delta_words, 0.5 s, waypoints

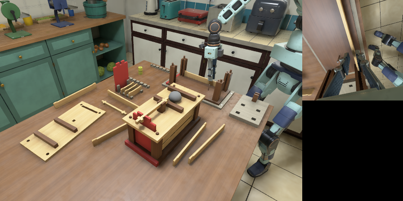R 356 542 962, 11 99 -10, 63 1 78, 21. Base. Camera 625, 0 60 80, 100 0 0

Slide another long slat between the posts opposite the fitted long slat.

R left 21 up 109 near 114 tipaway 3 ccw 20 tipleft 6 open 9 B500500500
